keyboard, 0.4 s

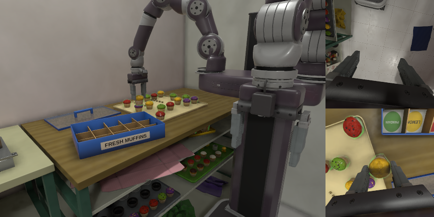R -130 232 1020, 0 100 1, -76 1 -65, 52. L 191 185 346, 0 100 0, 72 0 -69, 94. Base. Camera 358, 0 28 96, 100 2 0

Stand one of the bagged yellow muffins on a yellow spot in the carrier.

R> a27 f2 s96 q3 x3
